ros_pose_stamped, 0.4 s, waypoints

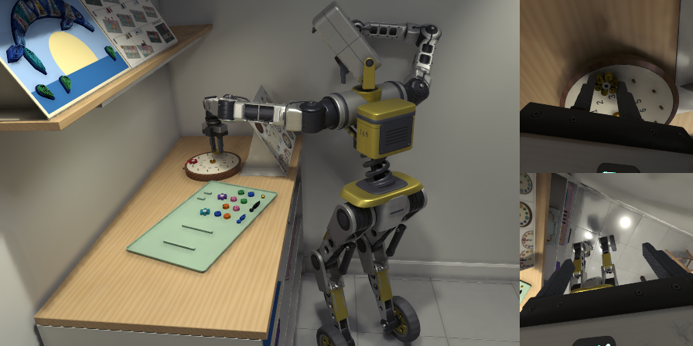R 359 -185 301, 0 0 -100, 0 -100 0, 110. L 541 408 52, 0 0 -100, -90 -43 0, 34. Base. Camera -1227 981 823, 82 -36 -44, -43 -90 -7
right_pose: {position: {x: 0.3587, y: -0.1846, z: 0.3014}, orientation: {x: -1.000, y: 0.000, z: 0.000, w: 0.000}}
right_gripper: {position: 0.1100}
left_pose: {position: {x: 0.5407, y: 0.4078, z: 0.0519}, orientation: {x: 0.845, y: -0.534, z: -0.001, w: 0.001}}
left_gripper: {position: 0.0339}
base: {forward: 0.0000, left: 0.0000, turn_left: 0.000}

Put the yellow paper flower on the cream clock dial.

right_pose: {position: {x: 0.3591, y: -0.1847, z: 0.3014}, orientation: {x: -1.000, y: 0.000, z: 0.000, w: 0.000}}
left_pose: {position: {x: 0.5407, y: 0.4079, z: 0.0428}, orientation: {x: 0.843, y: -0.538, z: -0.001, w: 0.000}}
left_gripper: {position: 0.0309}
base: {forward: 0.0004, left: 0.0000, turn_left: 0.000}
